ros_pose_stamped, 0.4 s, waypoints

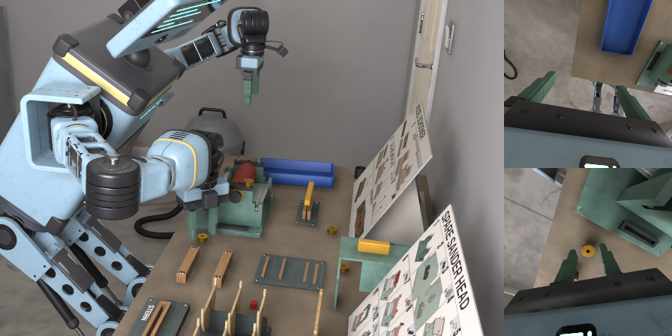R 372 -226 27, 0 0 -100, 76 65 0, 40. L 386 281 211, 0 0 -100, 0 -100 0, 110. Base. Camera 699 -1559 752, -15 91 -38, 98 18 4
right_pose: {position: {x: 0.3724, y: -0.2261, z: 0.0269}, orientation: {x: 0.420, y: 0.908, z: 0.002, w: 0.002}}
right_gripper: {position: 0.0403}
left_pose: {position: {x: 0.3856, y: 0.2808, z: 0.2109}, orientation: {x: 1.000, y: 0.000, z: 0.001, w: 0.001}}
left_gripper: {position: 0.1100}
base: {forward: 0.0000, left: 0.0000, turn_left: 0.000}

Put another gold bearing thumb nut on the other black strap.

right_pose: {position: {x: 0.3724, y: -0.2261, z: 0.0209}, orientation: {x: 0.421, y: 0.907, z: 0.002, w: 0.002}}
left_pose: {position: {x: 0.3857, y: 0.2809, z: 0.2109}, orientation: {x: 1.000, y: 0.000, z: 0.001, w: 0.001}}
base: {forward: 0.0001, left: 0.0002, turn_left: 0.000}
